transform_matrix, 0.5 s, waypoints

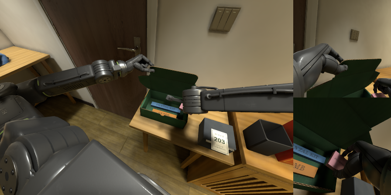R 483 52 109, 12 2 -99, 99 -1 12, 26, tips 12 11 104, 14 63 105, 5 38 53, -9 36 47, -18 35 43. L 470 239 257, 41 -80 -44, -86 -17 -49, 0, tips 13 -33 104, 14 -44 105, 5 -38 53, -9 -36 47, -18 -35 43. Base. Camera 120 45 507, 57 37 -73, 54 -84 0
right matrix: 0.009 0.993 0.117 0.483 1.000 -0.011 0.018 0.052 0.019 0.116 -0.993 0.109; gripper: 0.026; thumb: 0.012 0.011 0.104; index: 0.014 0.063 0.105; middle: 0.005 0.038 0.053; ring: -0.009 0.036 0.047; little: -0.018 0.035 0.043
left matrix: -0.315 -0.857 0.409 0.470 -0.575 -0.171 -0.800 0.239 0.755 -0.487 -0.439 0.257; gripper: 0.000; thumb: 0.013 -0.033 0.104; index: 0.014 -0.044 0.105; middle: 0.005 -0.038 0.053; ring: -0.009 -0.036 0.047; little: -0.018 -0.035 0.043
base: 0.000 0.000 0.000

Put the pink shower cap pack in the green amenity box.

right matrix: -0.189 0.972 0.140 0.480 0.982 0.189 0.019 0.126 -0.008 0.141 -0.990 0.052; gripper: 0.012; thumb: 0.015 0.029 0.101; index: 0.015 0.045 0.101; middle: 0.005 0.037 0.053; little: -0.018 0.034 0.043
left matrix: -0.315 -0.856 0.409 0.470 -0.575 -0.170 -0.800 0.238 0.755 -0.488 -0.439 0.257; thumb: 0.012 -0.041 0.101; index: 0.016 -0.036 0.102; ring: -0.009 -0.035 0.047; little: -0.018 -0.034 0.043
base: 0.000 0.001 0.001
